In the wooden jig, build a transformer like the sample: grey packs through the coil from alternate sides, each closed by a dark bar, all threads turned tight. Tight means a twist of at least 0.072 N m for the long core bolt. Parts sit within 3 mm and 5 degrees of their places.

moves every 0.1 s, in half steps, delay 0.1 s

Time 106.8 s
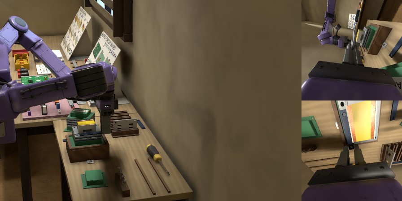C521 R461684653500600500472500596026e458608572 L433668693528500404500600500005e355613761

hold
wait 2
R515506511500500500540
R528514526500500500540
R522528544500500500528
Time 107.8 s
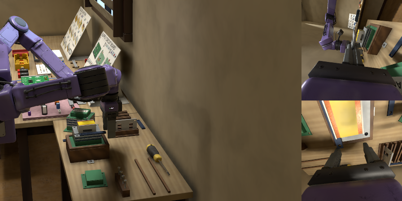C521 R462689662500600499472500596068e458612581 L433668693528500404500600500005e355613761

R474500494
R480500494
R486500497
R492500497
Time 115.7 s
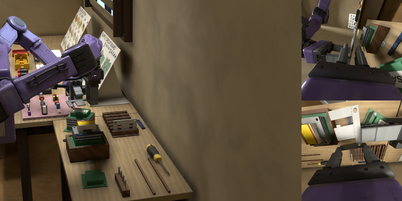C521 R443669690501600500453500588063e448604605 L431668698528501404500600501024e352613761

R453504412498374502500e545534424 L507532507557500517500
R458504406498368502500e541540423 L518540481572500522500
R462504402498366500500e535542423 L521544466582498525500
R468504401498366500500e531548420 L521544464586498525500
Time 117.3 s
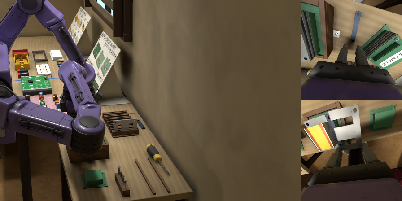C521 R436680637499600500526500404063e457645559 L439696690500600500469500595027e395569682

hold
hold
hold
hold
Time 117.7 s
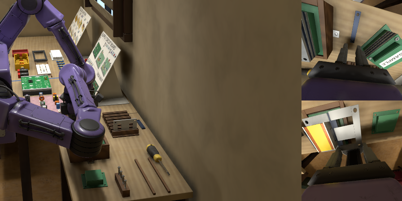C521 R436681638500600500528500404063e456646559 L439696690500600500469500595027e395569682

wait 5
R500498502
hold
hold
hold
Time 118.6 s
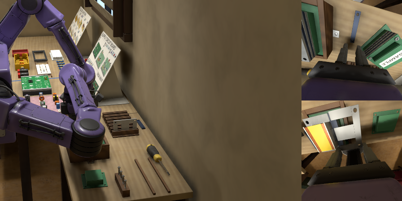C521 R436681638500600500528500404063e457646559 L439696690500600500469500595027e395569683

R500502504
R497506508
R495508514
R494504520
R491500529
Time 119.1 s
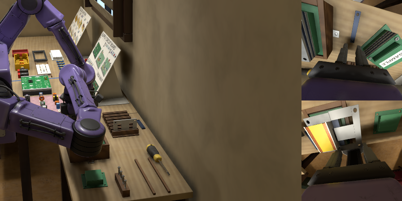C521 R435682640500600500528500404063e457646561 L439696690500600500469500595027e395569683

R491498537 L500502500
R488498545e504502551 L500520500e515510511
R486500549 L500538502e529522519
R488500541 L500552500e538530519
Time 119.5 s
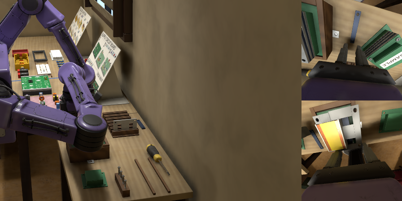C521 R433682647500600500528500404063e458646570 L439699690500600500470500595027e397571684

R491500529 L502552500
L500540500
L500526500500500500500
R500500502 L498514500
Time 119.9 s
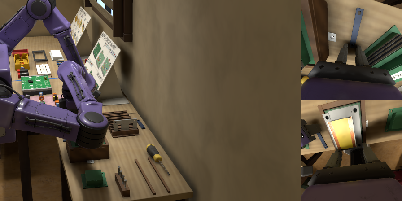C521 R432682651500600500528500404063e458646573 L439706690500600500469500595027e403576686

hold
hold
R500498500
R500498500500500500510 L500500500500500500473
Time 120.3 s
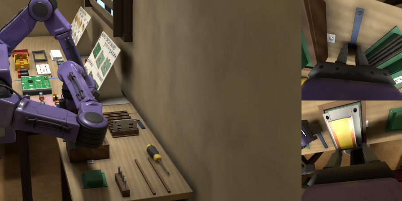C521 R432683651500600500528500404063e457646574 L439707690500600500469500595027e403576686

R500498500500500500509
hold
hold
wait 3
R494472497 L502474498
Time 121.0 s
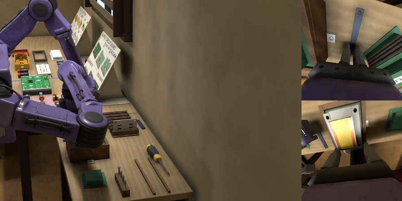C521 R432682651500600500528500404072e458646574 L439707690500600500469500595015e403576686

R492446495500508500500 L504446494
R502428482500544500500e515420483 L515412483500502500500
R517430465500586500500e511412461 L525396470e438452497
R537442449500618500500e504414434 L542390455e445460505
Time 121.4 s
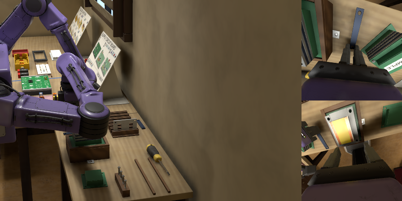C521 R432672649500600500506500400072e460635571 L441695687501600500470500595015e395569684

R551458438500632500500e495422417 L555398443500502502500e463472511
R558470435500638502500e486432410 L566414431e485490507
R562478433500638502500e480440410 L567434423500504500500e507504507
R562480431500638500500e473448413 L552476432e524516500
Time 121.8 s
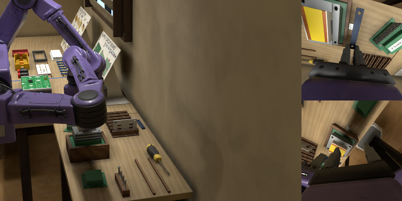C521 R442666638500600500431500428072e458622556 L451679676500600500471500596015e391566685

R564482431500638500500e469454419 L533512449e532522499
R564484433500638500500e466460425 L515524471e526518498
R564486433500638502500e464464431 Le512510501
R562486433500638502500e463470439
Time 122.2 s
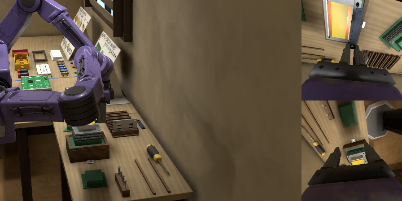C521 R453663626500600501400500504072e453615542 L456681670500600500472500596015e396569685

R562486431498638500500e463474443 L498500500
R564484433498638500500e464476449
R562486435498634500500e466480455
R553486444500614500500e471484465
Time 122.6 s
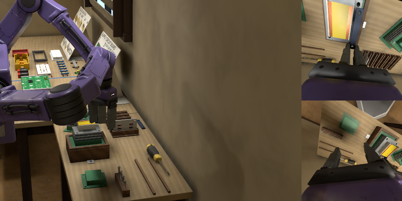C521 R465660614500600500436500577072e446611532 L456681670500600500472500596015e395569685

R540488457500588500500e478488476
R522492474500554500500e487492487
R509496489e494496496
hold
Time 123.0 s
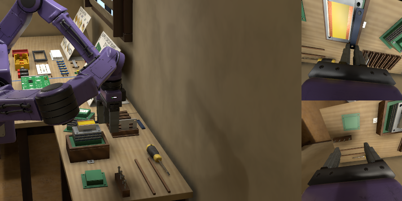C521 R470659608500600500472499596072e443609529 L456681670500600500472500596015e395569685

hold
hold
L500506496
R500500500 L503512494
L503512494
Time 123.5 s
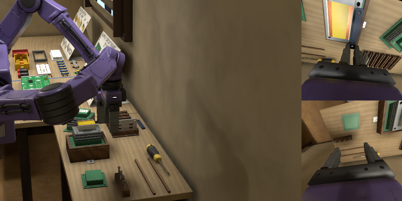C521 R470659608500600500473500596072e443609529 L456681669500600500472500596015e396570685

L502508498
hold
L500502500500498500511
L498500500
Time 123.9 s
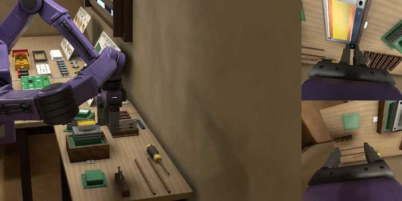C521 R470659608500600500472500596072e443609529 L456683669500600500472500596015e397570684

hold
hold
hold
hold
L516500503500500500540
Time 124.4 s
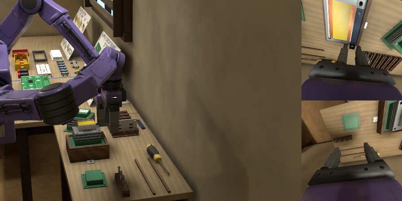C521 R470659608500600500472500596072e443609529 L456683669500600500471500596026e397570684

L530502505500502500540
L533518491500502502528e533526511
L526534472e542536506
L519540462500500502500e540538503
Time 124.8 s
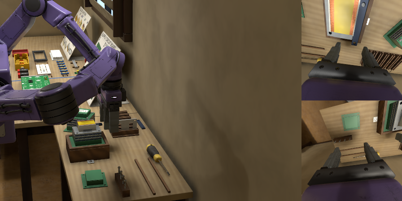C521 R470659608500600500472500596072e443609529 L461685668499600500472500596068e401574686

L511536461500500502500e532534501
L498522472
L485510483
L479502492
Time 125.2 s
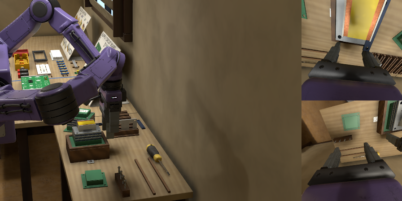C521 R470659608500600500472500596072e443609529 L461690662498600500472499596068e405578685

L478500494
L482498494
L486498497
hold
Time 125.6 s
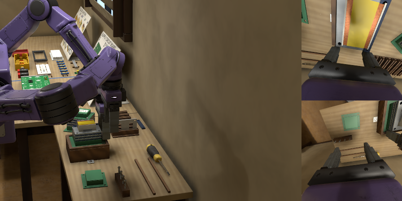C521 R470659608500600500472500596072e443609529 L458690661498600500472500596068e404577685

L496500500
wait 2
L502478500
L507456507
L523440532
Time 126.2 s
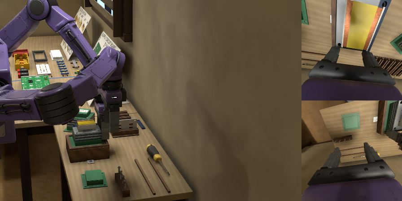C521 R470659608500600500472500596072e443609529 L458690661498600500472500596068e403576685

L535442561500500500460
L547458588500500500460
L551474603500500498463
L551490611
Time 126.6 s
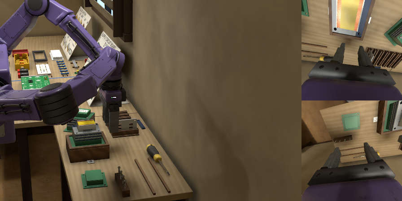C521 R470659608500600500472500596072e443609529 L464679672498600500472500596020e401574693

L551498613
L549510611
L545522602
L532534573500500498500
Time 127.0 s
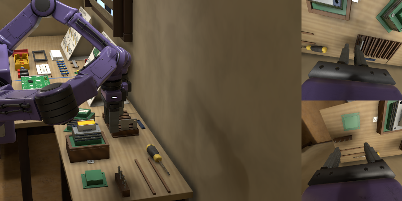C521 R470659608500600500472500596072e443609529 L473679691499600499472500596020e405579703

L518542542
L507532517
hold
hold
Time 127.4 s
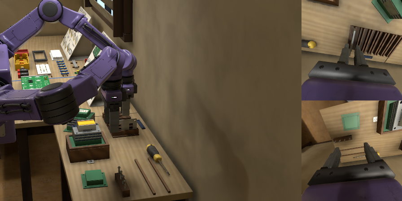C521 R470659608500600500472500596072e443609529 L476685699499600499472501596020e407583706

hold
L500518500502500500500
L500534500
L500548500e518524502
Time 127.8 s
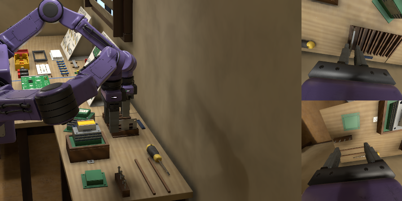C521 R470659608500600500472500596072e443609529 L476687699500600500472500596020e408584705

L500546500e518524504
L500536500e514520503
L500524500e508512499
Le504506498
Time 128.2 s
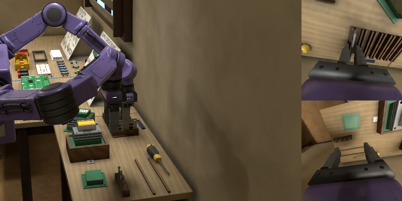C521 R470659608500600500472500596072e443609529 L476694699499600500472499596020e411588706

hold
hold
L500500500502500500480
hold
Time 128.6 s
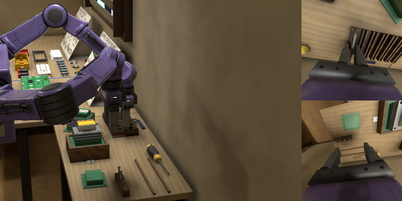C521 R470659608500600500472500596072e443609529 L476695699500600500472499596020e411588705

L500500500
hold
hold
hold
R494498526500500500504 L498482500
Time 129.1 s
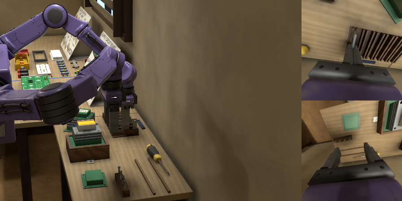C521 R470659608500600500472500596072e443609529 L476695699499600501472499596005e411588705

R485496553 L498462500
R474492588e538474572 L500440500
R468488610e542472590 L498430502494500497500
R463486623e541468606 L482434496474500494500
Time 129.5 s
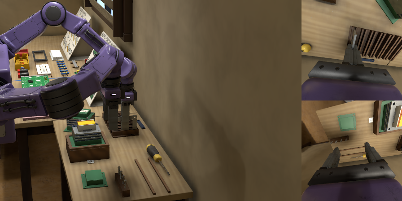C521 R467658618500600500472500596076e448605539 L476689699500600501472499596005e408584705

R463484627e534466613 L463444489451500488500
R461484629e528470619 L443456487433500482500
R461484631e520474622 L429466484423500479500
R461484631e511478623 L421472483422500477500
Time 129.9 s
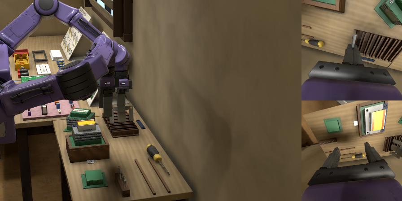C521 R461656640500600499472500596076e454599560 L470679697508596473473528592005e394581727

R463484631e501482625 L419476483420502477500
R463486629e493486626 L419476485420502477500
R463490629e485492627 L419476487420500479500
R463492629e477498627 L417476489420500479500
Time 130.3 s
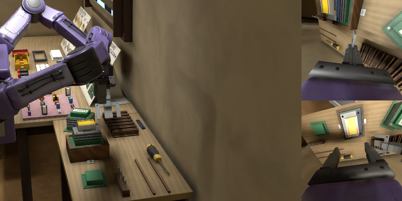C521 R454653663500600499473500596076e453596582 L456675694520571432481570568005e372597753

R463500627e469506626 L416476491420500479500
R463512625e463518623 L416474493421500479500
R466528616e460528613 L420474495423500479500
R475544582e473534580 L432476498435500480500
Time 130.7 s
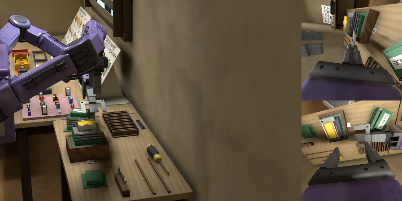C521 R448654685499600499473501596076e446599604 L441671693526529408492596528005e353619762

R488552545e488530543 L448482500451500486500
R497538516e501522516 L470488499471500491500
R502520502
hold
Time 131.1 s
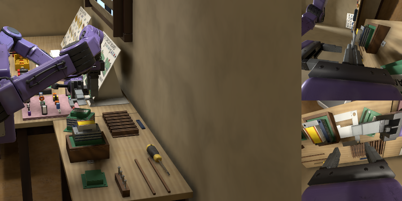C521 R445661694500600500472500596076e445603610 L433668693528501404500600501005e347625762

hold
hold
hold
hold
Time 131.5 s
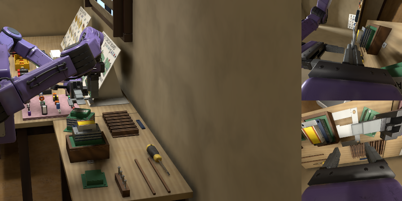C521 R445662694500600500472500596076e445603610 L433668693528500404500600500005e347625762

hold
hold
R500518500
R500534498
R500540498
